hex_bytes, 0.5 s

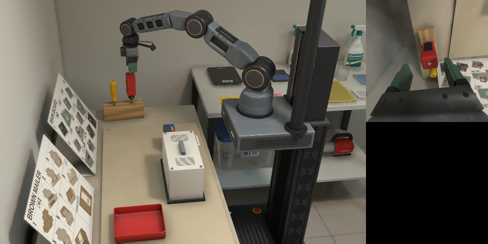R -223 860 1896, -1 100 0, 23 0 -97, 72. Base. Camera 1920, 1 52 85, 100 -2 0

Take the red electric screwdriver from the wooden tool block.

7B582B93A80280080C3BE800800800
